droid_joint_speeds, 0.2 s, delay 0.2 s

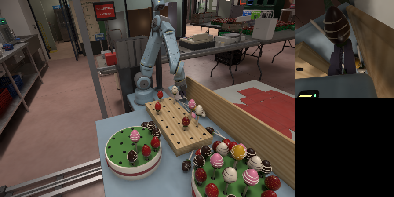R joints 97 -19 107 132 32 56 -29, 371 170 50, 2 26 -97, 15 95 26, 5. Torso joints 351. Base. Camera 1153 -314 556, -83 26 -50, 34 94 -7

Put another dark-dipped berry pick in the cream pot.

[-0.63, 0.45, -0.78, -0.40, -0.63, 0.61, 0.66, 0.91, 0.000, 0.000, 0.000, 0.00]
